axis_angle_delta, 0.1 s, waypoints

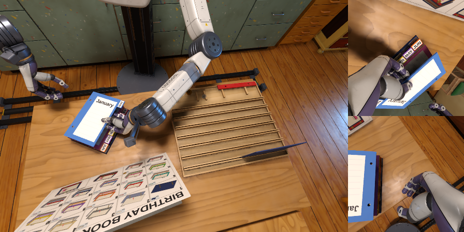R 529 -153 102, -16 59 -79, 67 -52 -53, 31, tips 15 24 124, 21 70 125, 4 70 125, -13 71 121, -27 73 109. L 620 35 85, -20 -97 -16, -22 -11 97, 0, tips 18 -44 122, 22 -57 124, 4 -54 122, -12 -57 122, -28 -60 109. Base. Camera 815 269 656, -40 3 -92, -11 99 8

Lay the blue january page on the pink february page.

right position: 0.0 0.0 0.0; gripper: 3.1; thumb: 0.0 0.0 0.0; index: 0.0 0.0 0.0; little: -0.1 0.0 0.0
left position: 0.0 -0.1 -0.6; rotation: 0.73 -0.67 -0.14 1.9; thumb: 0.3 -2.3 -1.2; index: -0.1 1.2 -0.5; middle: 0.0 0.8 -0.5; ring: 0.0 0.0 0.0
base: 0.0 0.0 0.0
